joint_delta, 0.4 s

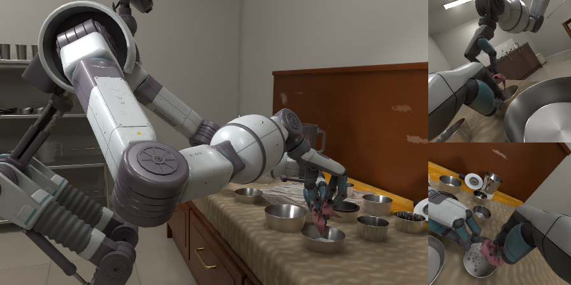R joints 63 54 -38 118 24 -76 61, 726 -296 688, 9 2 -100, 97 -24 9, 0, tips 19 39 152, 29 57 153, 6 58 153. L joints 84 12 -63 61 126 -58 -89, 739 -217 614, -13 -62 -78, 14 76 -63, 0, tips 20 -51 152, 30 -65 155, 6 -63 154. Torso joints 288. Base. Camera 278 -1213 1012, 14 98 -16, 99 -14 1

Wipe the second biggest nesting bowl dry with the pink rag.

R496474478436527547467500t505525491i499485493m501493496 L499497501493497498495500t502496500i500506499m500504500 T498 B500500500
